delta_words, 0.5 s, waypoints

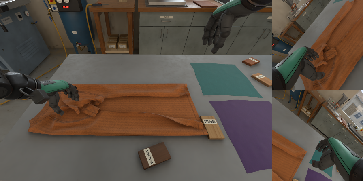R 238 177 378, 0 100 -1, 0 1 100, 40, tips 15 19 124, 21 74 125, 4 74 125, -13 75 122, -28 76 109. L -253 367 286, 0 100 0, -38 0 -93, 55, tips 15 -11 125, 21 -81 126, 4 -82 125, -13 -82 122, -28 -84 109. Base. Head 0 35. Camera 1246, 0 71 70, 100 0 0

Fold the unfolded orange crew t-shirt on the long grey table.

R near 1 tipaway 0 close 1t500499501i500500500m500500500r500500500l500500501 L right 1 up 7 away 1 tipaway 0 close 1t500498500i500501500m500501500r500501500l500502500 B500500500 E500499
